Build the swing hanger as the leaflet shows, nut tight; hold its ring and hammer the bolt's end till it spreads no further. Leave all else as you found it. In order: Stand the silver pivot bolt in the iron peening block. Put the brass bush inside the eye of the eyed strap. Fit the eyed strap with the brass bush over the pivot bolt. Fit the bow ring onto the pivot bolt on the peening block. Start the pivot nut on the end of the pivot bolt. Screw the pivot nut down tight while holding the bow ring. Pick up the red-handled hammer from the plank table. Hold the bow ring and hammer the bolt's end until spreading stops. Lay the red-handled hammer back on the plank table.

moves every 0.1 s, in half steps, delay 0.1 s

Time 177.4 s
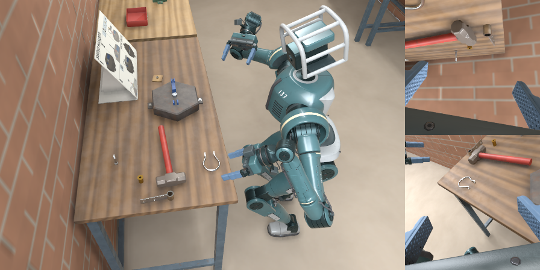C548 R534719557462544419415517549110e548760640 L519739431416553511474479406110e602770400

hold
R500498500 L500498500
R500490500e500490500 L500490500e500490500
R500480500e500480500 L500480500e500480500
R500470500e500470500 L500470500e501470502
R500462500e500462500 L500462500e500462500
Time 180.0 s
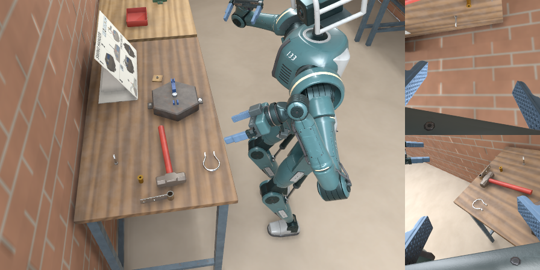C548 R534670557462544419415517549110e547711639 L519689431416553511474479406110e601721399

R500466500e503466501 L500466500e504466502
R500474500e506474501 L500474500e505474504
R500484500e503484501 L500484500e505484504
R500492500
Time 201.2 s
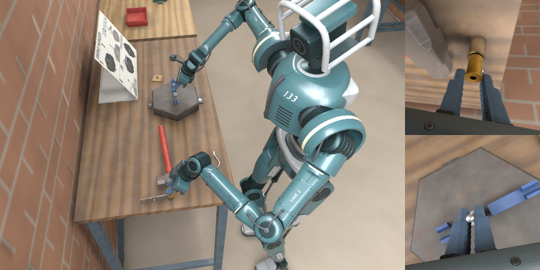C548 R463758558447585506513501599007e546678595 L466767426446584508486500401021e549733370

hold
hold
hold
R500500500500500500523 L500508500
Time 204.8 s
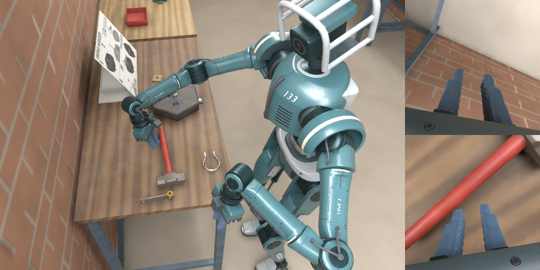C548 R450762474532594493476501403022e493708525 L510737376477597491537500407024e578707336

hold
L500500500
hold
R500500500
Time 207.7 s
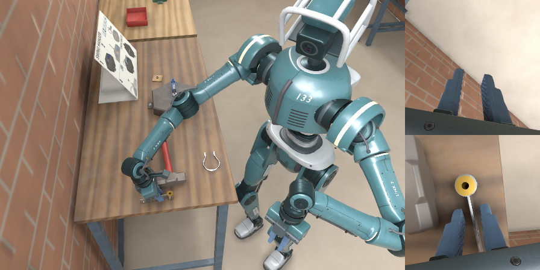C548 R459776422533594507524499403022e482711480 L551737358482597483570500429024e630707349

R500506500
hold
R500494500
R500468500
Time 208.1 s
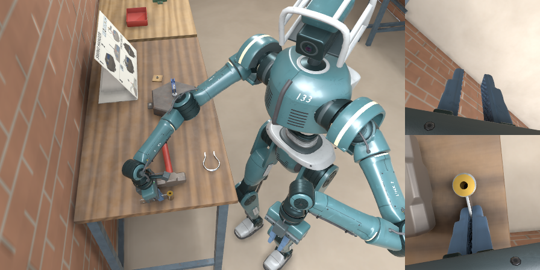C548 R459777422533594507524499403002e483712479 L551737358482597483570500429024e630707349

R499436498500502500500
R501418497499518503500
R503416498500536504500
R505412497500550504500
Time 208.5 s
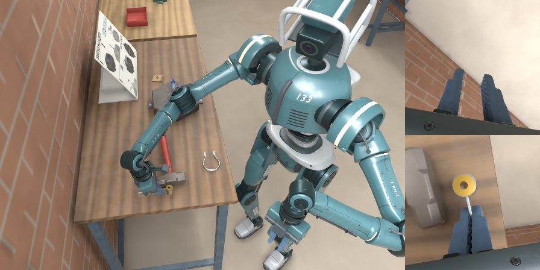C548 R459764422532595504514499401002e479709484 L551737358482597483570500429024e630707349

R506412494499558503500
R507414496498562501500
R512416497497564499500
R529428501496564498500e492504545
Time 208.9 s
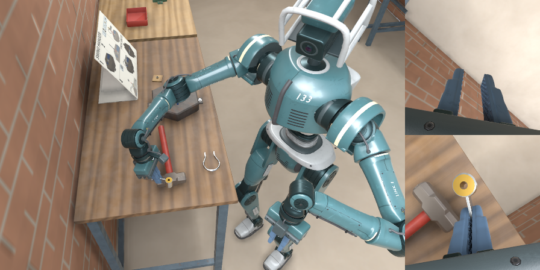C548 R461745421528595490471498404002e474705494 L551737358482597483570500429024e630707349

R544444503497560495500
R546464506499548494500
R539476506499536494500
R522488505498520497500
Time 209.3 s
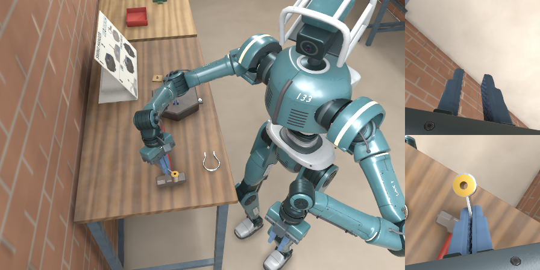C548 R469734422524594477435498424002e473706504 L552737358482597483570500429024e630707349

R506496501
hold
hold
hold
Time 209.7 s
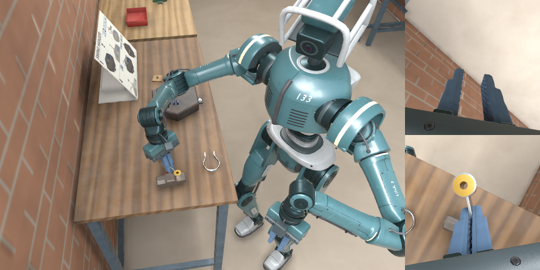C548 R471733423524594475431498428002e473707506 L551737358482597483570500429024e630707349

B499498496
B498494490
B496488483
B494484477
B493480470
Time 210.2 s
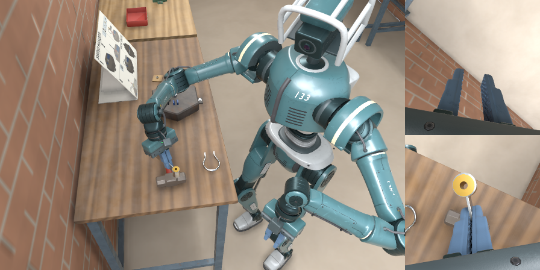C548 R469733429523594475429498429002e473707512 L548737362482597483568500427024e626707350

B492477464
B490473459
B488470455
B487468451
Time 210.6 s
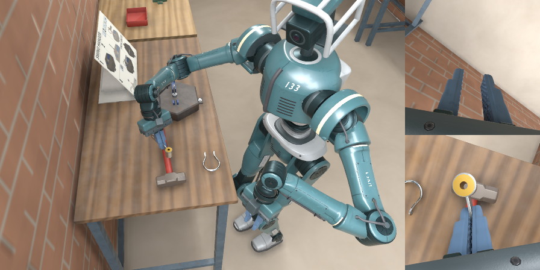C548 R462733452520594472422498437002e475707535 L533737377480597485560500420024e610707357

B487467449
B487465447
B486464445
B486464445
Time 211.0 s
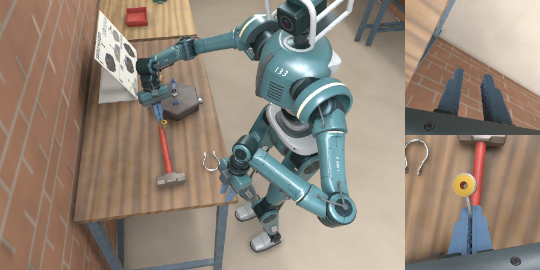C548 R456733488516594469413498451002e483707568 L515737403478597489547500412024e587707372

B486465445
B486465446
B487467449
B488469453
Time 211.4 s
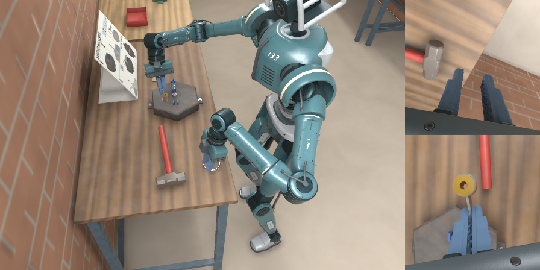C548 R457733527510594467406498466002e496707601 L500737434477597492531500405024e566707390

B489472457
B490475461
B492478466
B494482473
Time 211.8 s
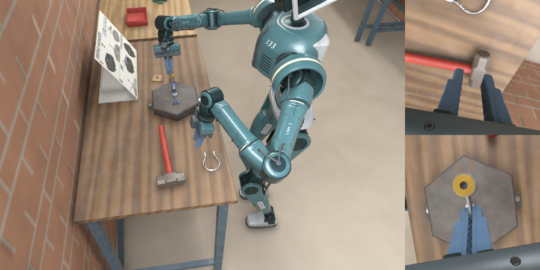C548 R462733559506594466402498479002e511707626 L492737460476597496518500402024e552707407

B495486479
B496490485
B498495492
hold
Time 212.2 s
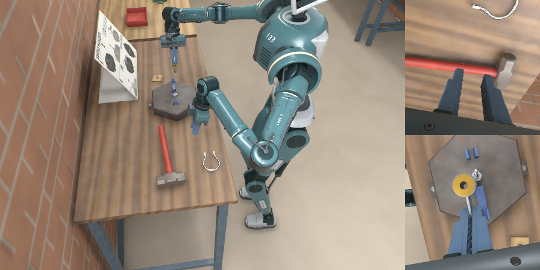C548 R467733574503594465401498486002e520707638 L490737473476597497511500401024e545707417

hold
hold
hold
hold
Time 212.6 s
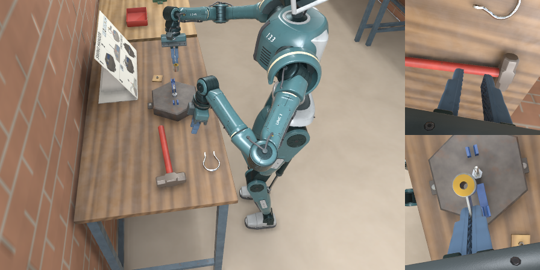C548 R467733574503594466401498486002e521707638 L489737474476597497511500401024e545707417

hold
L500502504502502499500
L504504514506504499500
L508506524511508495500
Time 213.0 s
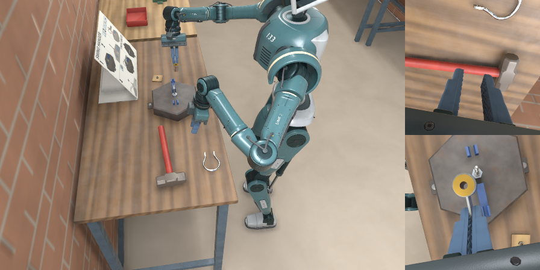C548 R467733574503594466401498486002e521707638 L489737474476597498510501401024e545707417

L512506530515510493500e502496496
L514508538519512493500e502494496
L517506546525514491500e505498497
L520504556530516488500e505500497
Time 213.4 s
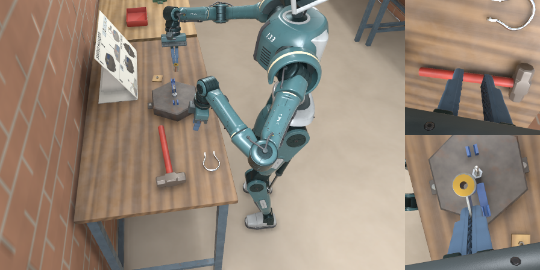C548 R467733575503594466401498486002e521707638 L492738481480597510503511401024e545707417

L523498563535516488500e505498497
L527492570540516489500e504498500
L528484575545514489500e507498496
L527474577550510485500e507498496
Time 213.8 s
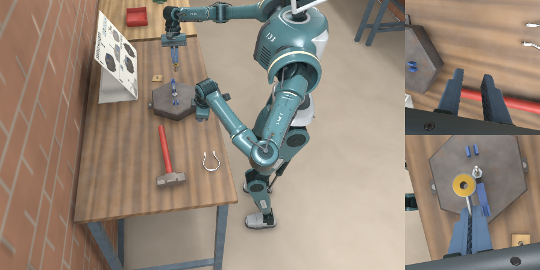C548 R467733575503594466401498486002e521707638 L497738495491592537493537407024e546706417

L524462577554508485500e507498496
L520450574557502486500e508498495
L510438569559496485500e508498495
L499428562562490485500e508498497
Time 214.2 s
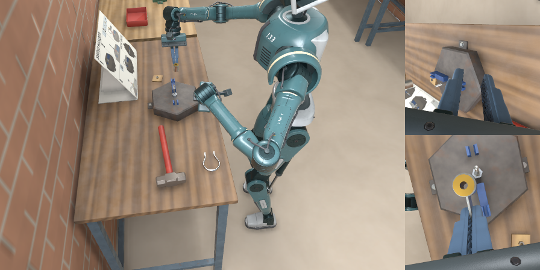C548 R467733575503594466401498486002e521707638 L502730512502571571495571430024e548706416

L482422551560482484500e508496495
L466420536561474481500e508498497
L446422519558466480500e510500496
L428432502553458476500e512498493
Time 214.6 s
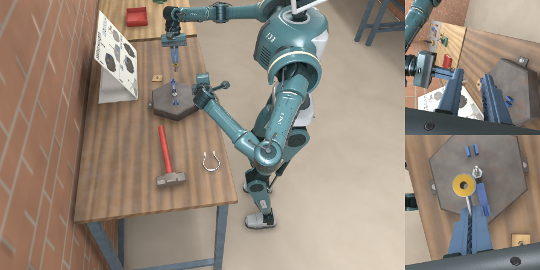C548 R467733575503594466401498486002e521707638 L498713523497531595512594469024e549705415

L412446484549450472500e508496495
L401466465544444468500e510498496
L396490450535440462500e510498496
L396520435528438454500e507496496
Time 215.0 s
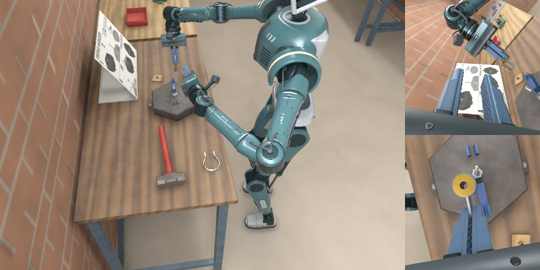C548 R467733575503594466401498486002e521707638 L479701519465499594534593514024e551705414

L407548426524438447500
L423576421517440440500
L445598419511440434500e505494497
L469612420504444434500e504500500
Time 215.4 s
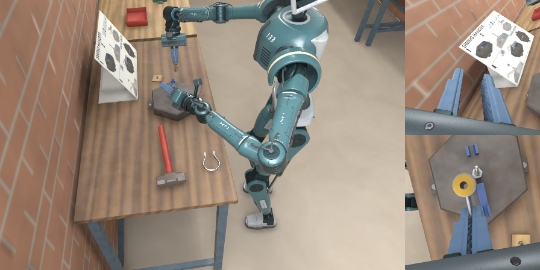C548 R467733575503594466401498486002e521707638 L459712503427507568552570549024e552704413

L496622425495452435500e503498498
L518620427487458437500e503498498
L538612432479466440500e503500498
L551600435471478445500e503504501
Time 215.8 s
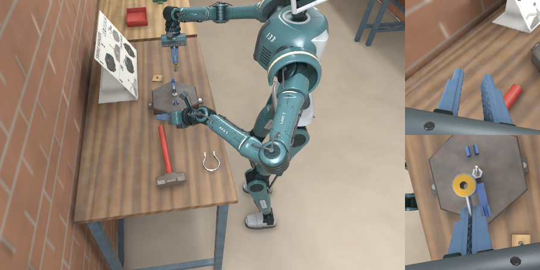C548 R467733575503594466401498486002e521707638 L457737486420547537557544569024e554703413

L561588439466490448500e504506500
L569574445463502452500e504508502
L571558451464514454500e506508501
L571542458468522456500e506508501
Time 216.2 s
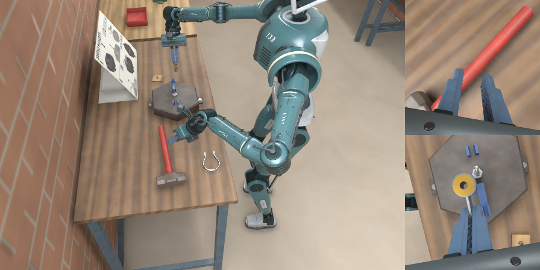C548 R467733575503594466401498486002e521707638 L469755475439578516565536567024e555704413

L565530464473526460500e503506501
L558522471479528466500e503506501
L551514476484528470500e506508501
L547508480488526472500e506510501
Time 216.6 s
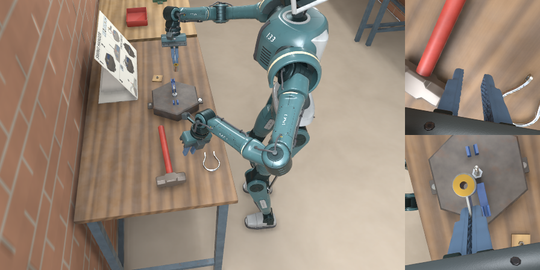C548 R467733575503594466401498486002e521707638 L485765465472596504587523544024e556705413

L542506484490524476500e503506501
L536504487495522480500e503504501
L531502490497520483500e504504500
L525500491496516486500e503504501
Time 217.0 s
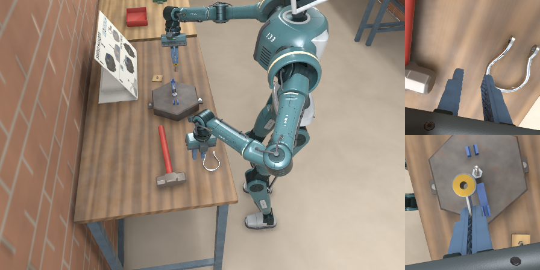C548 R467733575503594466401498486002e521707638 L495766462491600501596509525024e557707413

L517498494498512489500e501502502
L512500497500508493500
L508500497500504496500
L503500498
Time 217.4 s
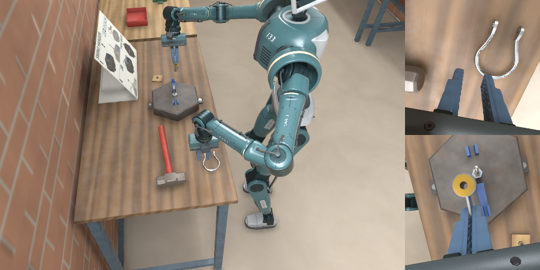C548 R467733575503594466401498486002e521707638 L499766461499600500599501515024e558707413

L500500500
hold
hold
L499526510
L497552518
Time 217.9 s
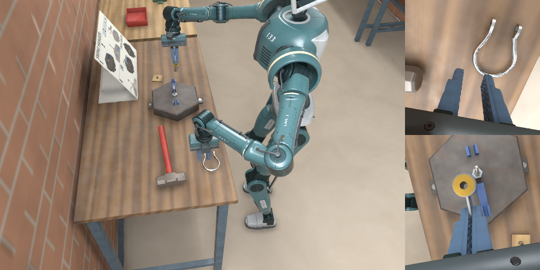C548 R467733575503594466401498486002e521707638 L500766460500600500599500515024e558707413

L499558517
L500550512
L501542506
L499536503
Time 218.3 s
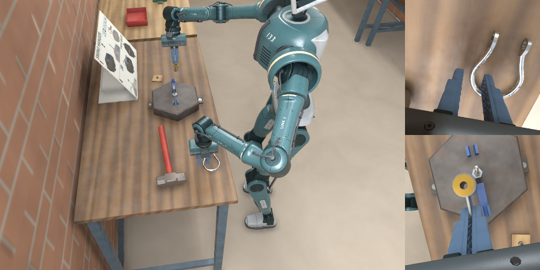C548 R467733575503594466401498486002e521707638 L499778464500600500599500515024e557713416

L500520500
L500506500
hold
L500504500500500500476
hold
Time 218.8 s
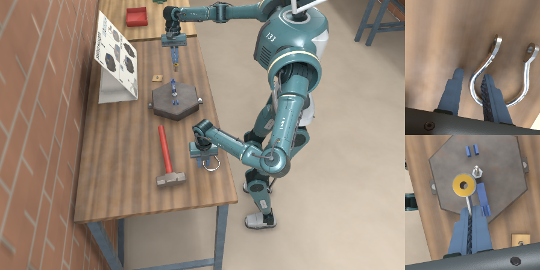C548 R467733575503594466401498486002e521707638 L499782464500600500599500515024e557715417

hold
hold
hold
hold
